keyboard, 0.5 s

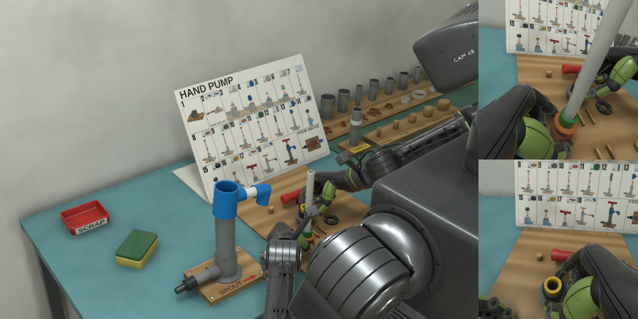R 162 858 1146, -52 82 -24, -41 0 91, 19, tips 15 23 124, 15 71 125, 6 43 74, -10 40 66, -22 40 59. L 147 883 1053, 61 65 45, 59 1 -81, 18, tips 17 -24 124, 15 -70 125, 7 -44 65, -10 -42 58, -22 -41 52. Base. Camera 902, 0 53 85, 100 0 0

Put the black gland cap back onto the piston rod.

R> x18 thumb 1 8 -2 index 1 -7 -1 middle 0 0 -2 ring 0 0 -3 little 1 0 -2 L> x15
